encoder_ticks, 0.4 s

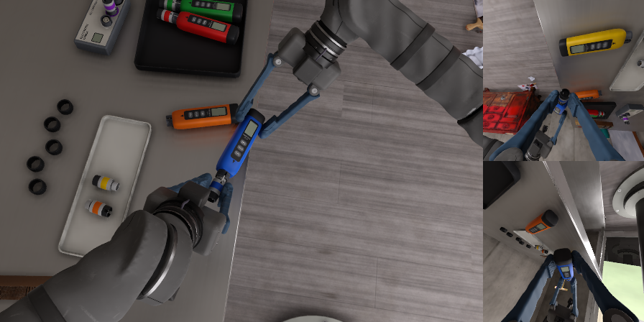R joints 64 17 -50 58 133 -105 -75, 620 -3 95, -21 74 -64, -70 -57 -43, 34. L joints 102 51 -110 124 -125 54 -159, 522 106 121, 41 -41 -81, 73 69 2, 20. Camera 326 143 798, 31 -13 -94, -37 -93 1
2773,2238,1477,2707,3564,848,1195,34,3213,2627,793,3463,626,2664,241,20

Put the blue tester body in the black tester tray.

2767,2234,1480,2718,3570,854,1197,0,3211,2616,799,3454,622,2656,244,0
